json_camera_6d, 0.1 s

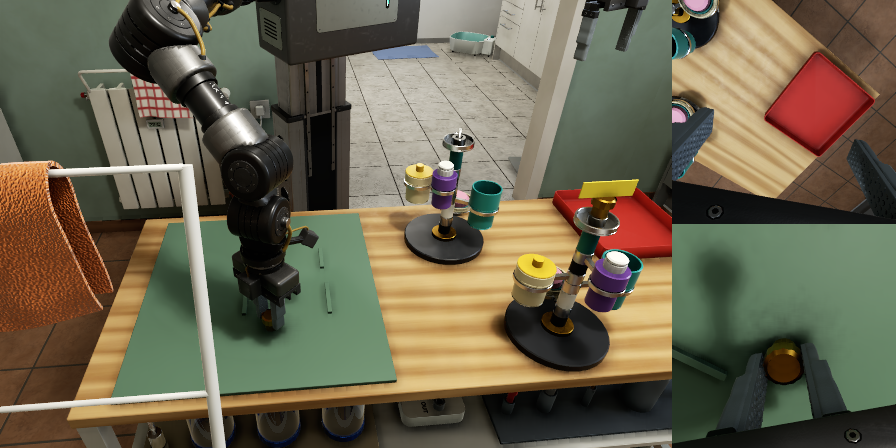R -113 158 831, 0 81 58, 76 38 -53, 29. L 493 -325 892, 0 81 58, 87 -29 40, 110. Base. Camera 647, 0 -81 -58
{"right": {"position": [-0.113, 0.158, 0.831], "rotation": [0.653, -0.440, 0.616, 0.757, 0.383, -0.529], "gripper": 0.029}, "left": {"position": [0.493, -0.325, 0.892], "rotation": [-0.498, -0.503, 0.707, 0.867, -0.290, 0.404], "gripper": 0.110}, "base": [0.000, 0.000, 0.000]}

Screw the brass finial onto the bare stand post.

{"right": {"position": [-0.110, 0.140, 0.821], "rotation": [0.640, -0.447, 0.625, 0.768, 0.375, -0.518], "gripper": 0.000}, "left": {"position": [0.493, -0.325, 0.892], "rotation": [-0.498, -0.503, 0.706, 0.867, -0.290, 0.405], "gripper": 0.110}, "base": [0.000, 0.000, 0.000]}
